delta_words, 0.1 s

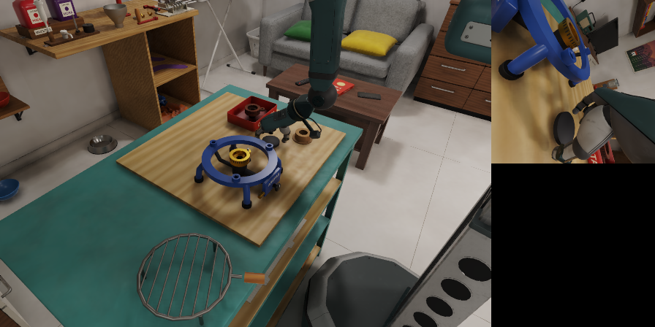R 92 569 793, -2 92 38, -100 -3 4, 47, tips 15 4 124, 15 89 125, 6 44 74. Camera 605, 1 65 76, 100 -2 0

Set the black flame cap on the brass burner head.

R down 7 tipaway 0 close 17t500512500i500488500m500500499
